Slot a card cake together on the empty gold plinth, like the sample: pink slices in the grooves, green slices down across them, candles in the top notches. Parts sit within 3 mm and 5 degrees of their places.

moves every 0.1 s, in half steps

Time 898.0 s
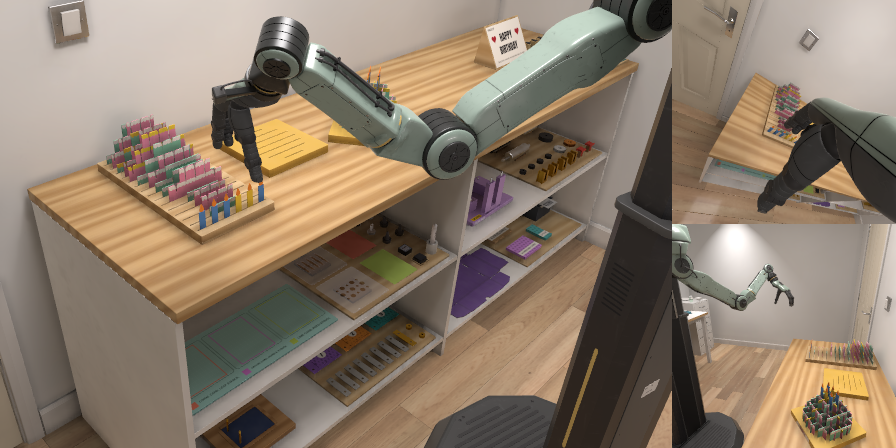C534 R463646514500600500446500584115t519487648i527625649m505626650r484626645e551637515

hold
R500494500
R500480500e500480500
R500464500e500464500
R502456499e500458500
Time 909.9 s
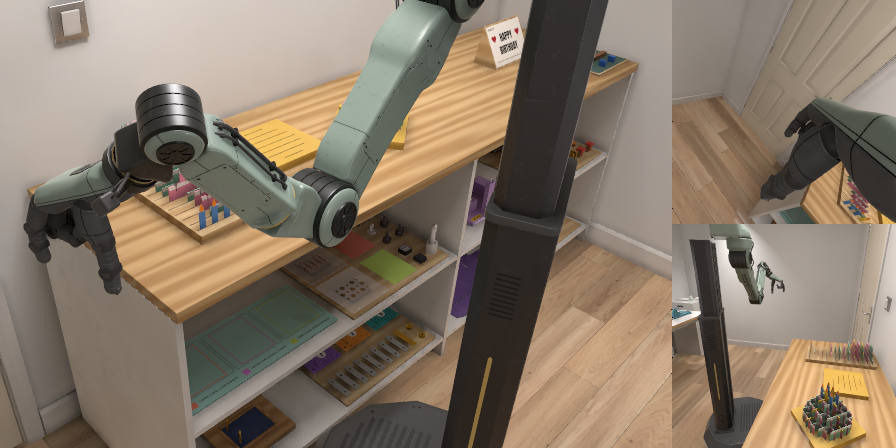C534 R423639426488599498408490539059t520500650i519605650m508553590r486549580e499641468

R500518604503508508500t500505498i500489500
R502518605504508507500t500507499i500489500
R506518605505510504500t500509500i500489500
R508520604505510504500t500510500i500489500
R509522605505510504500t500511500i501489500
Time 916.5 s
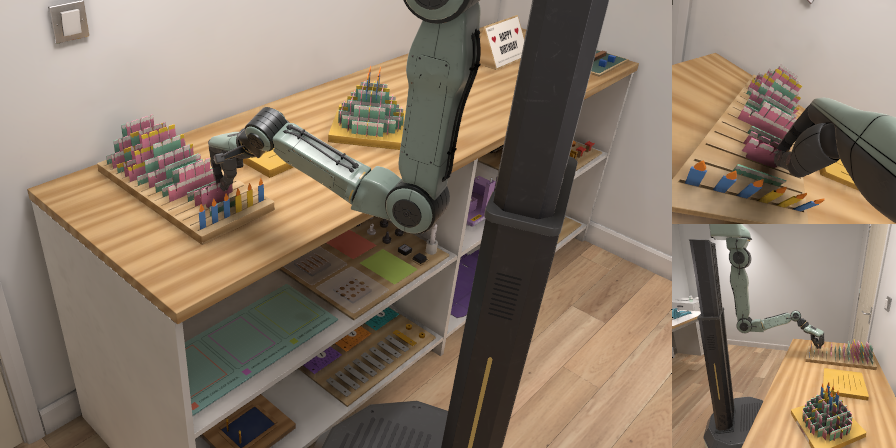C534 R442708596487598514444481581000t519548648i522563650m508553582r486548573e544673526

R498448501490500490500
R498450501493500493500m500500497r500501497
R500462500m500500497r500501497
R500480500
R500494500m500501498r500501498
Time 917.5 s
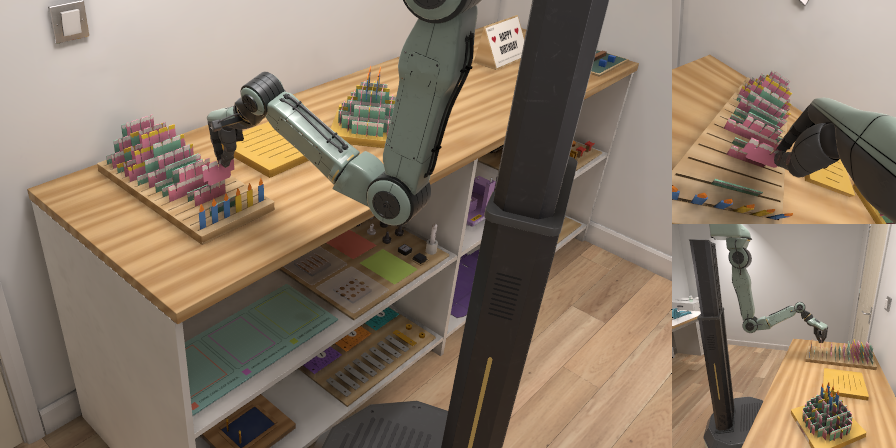C534 R443696603492599510443487581000t519548648i522563650m508554576r486551568e536672531

R509490588503500498500
R511488599504500499500
R512490603506500498500
R513492605506500498500
R513496605506500498500
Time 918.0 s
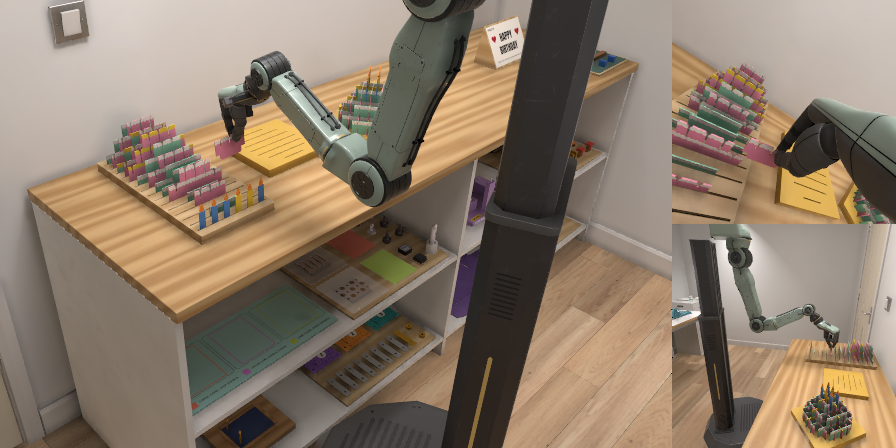C534 R446693631494599513442485580000t519548648i522563650m508554576r486551568e528670542

R511500606506500498500
R511502606506500498500
R512504603506500498500
R512506603506500498500
R511506606507502500500
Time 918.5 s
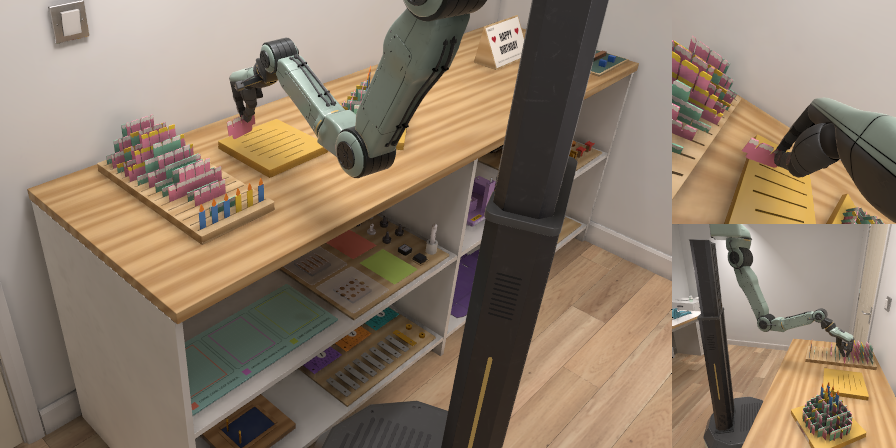C534 R449695661496598518442483580000t519548648i522563650m508554576r486551568e521664559

R510506604507502500500
R512508603506500498500
R511512601506500498500
R509522588506500498500
R506534569
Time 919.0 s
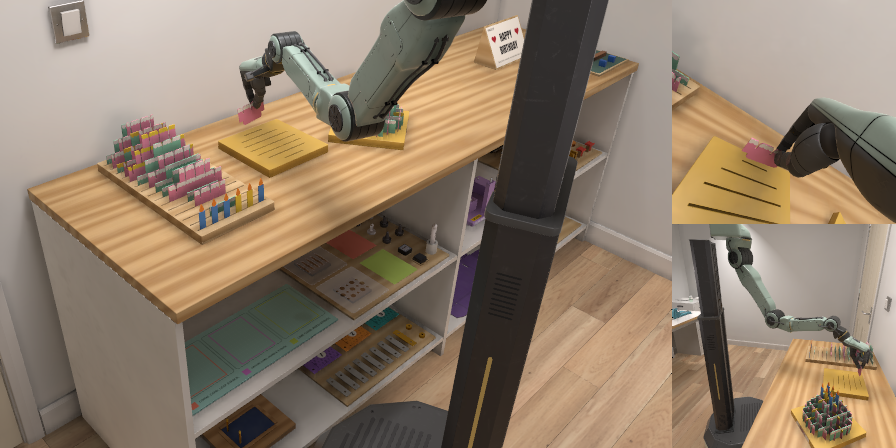C534 R452699688498598521442481579000t519548648i522563650m508554576r486551568e516654577

R504538538504500499500
R500534510
R498522497
hold
hold
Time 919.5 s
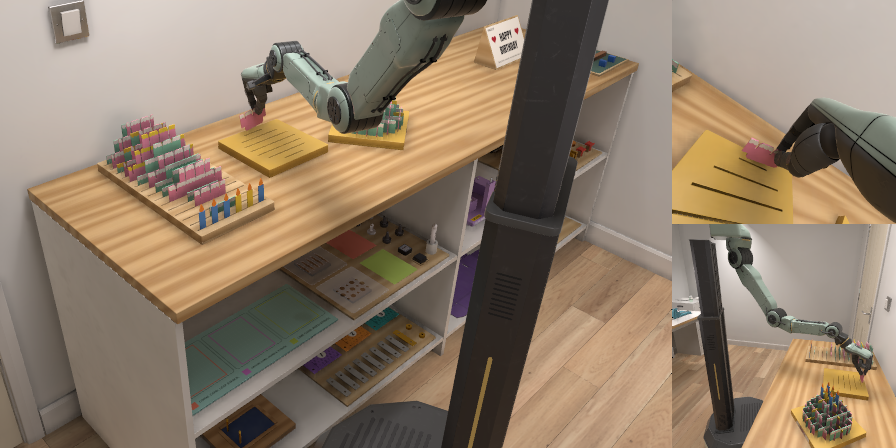C534 R452705691498597523442480579000t519548648i522563650m508554576r486551568e515651581

hold
hold
hold
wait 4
R500504500
R500506500
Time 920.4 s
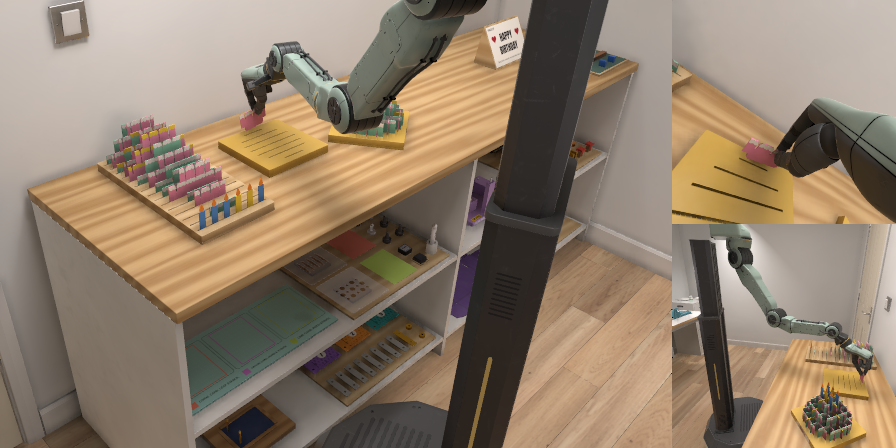C534 R452705691498597523442480579000t519548648i522563650m508554576r486551568e515651581

R500508500
R498508501
R500510500498500501500
R499510498
R502508499
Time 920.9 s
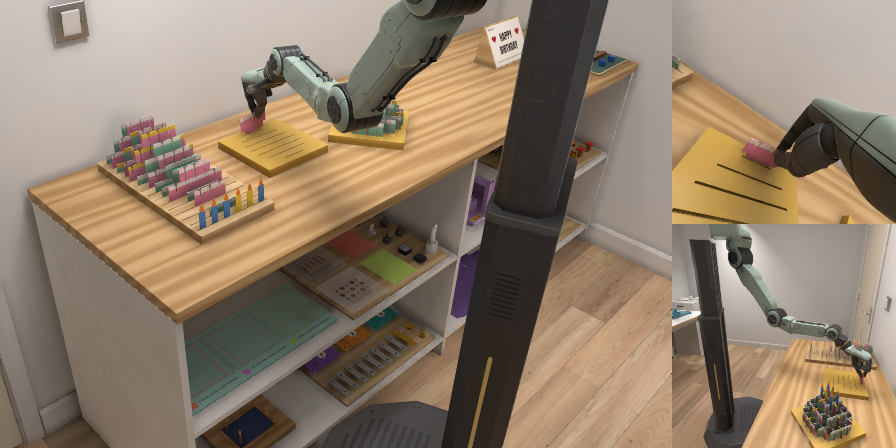C534 R452708691497597522442480579000t519548648i522563650m508554576r486551568e515651581

R502506499499500503500
R501508497498500504500
R499508498495500503500
R500506500493500504500
R500504500495500506500
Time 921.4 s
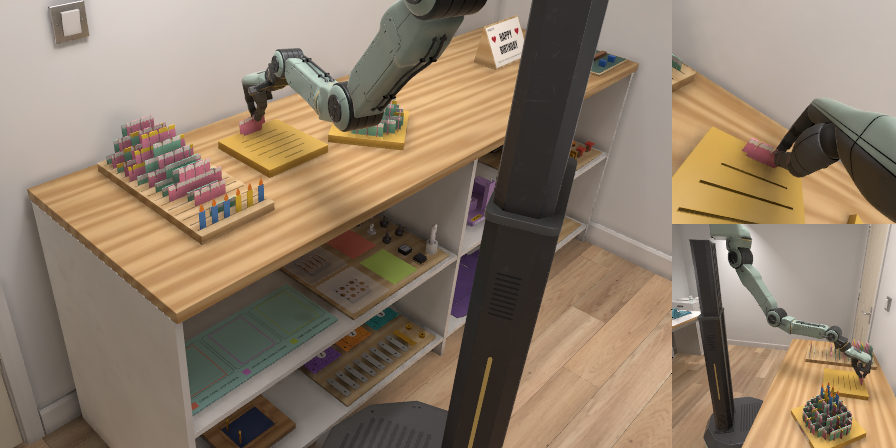C534 R452710690494598519442481579000t519548648i522563650m508554576r486551568e516650582

R501506502495500506500
R502508503493500507500
R503508505493500507500
R505510504496500505500
R504510502498500504500
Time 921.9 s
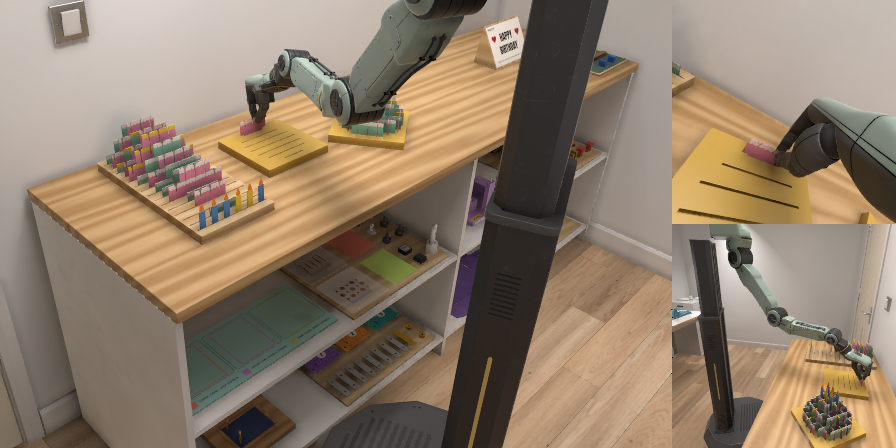C534 R452712691488598514443482580000t519548648i522563650m508554576r486551568e517649585

R501506502
R501502502498500501500
hold
Rt503514495r500501499
Rt503513496i502488496
Rt501506498i501494498r500501500
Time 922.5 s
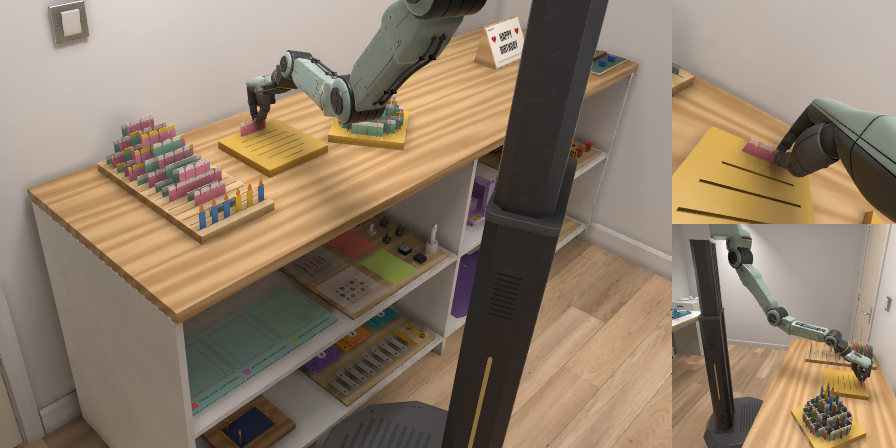C534 R452713691487598513444482581000t520548648i522563650m508554576r486551567e517648586

Rt500499500i500500499r500499501
Ri500500499
Rt500499500i500501500
Ri500501500
Rt500498500i500502500
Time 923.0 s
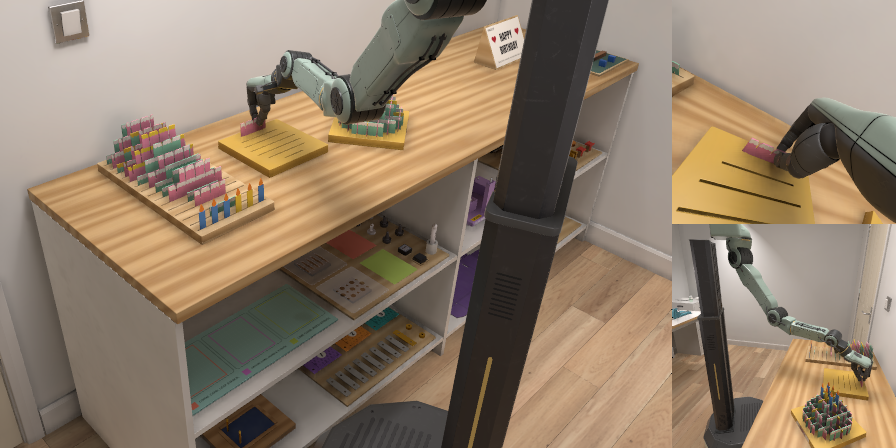C534 R452713691487598513444482581000t519546648i522565650m508554576r486550568e517648586

hold
hold
Ri499502500m500499503r500499503
Ri499503500m500497505r500499506
Rt500499501i499503501m500499509r500498508
